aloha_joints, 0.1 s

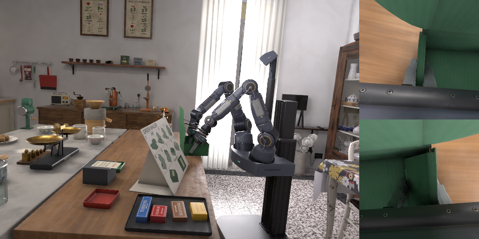R joints -38 40 -26 99 -11 39 27, 507 -88 20, 21 -1 -98, -4 -100 0, 45. L joints -40 35 -31 111 -31 15 39, 526 114 32, 50 -2 -86, -4 -100 1, 9. Torso joints 460. Base. Camera 866 1660 463, -16 -98 -15, -99 15 6
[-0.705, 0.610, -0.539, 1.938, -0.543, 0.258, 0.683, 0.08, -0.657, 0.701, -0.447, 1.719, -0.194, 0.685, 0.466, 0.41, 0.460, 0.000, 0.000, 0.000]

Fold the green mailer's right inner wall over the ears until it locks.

[-0.704, 0.616, -0.541, 1.935, -0.543, 0.261, 0.683, 0.00, -0.635, 0.686, -0.449, 1.731, -0.197, 0.679, 0.447, 0.11, 0.460, 0.000, 0.000, 0.000]
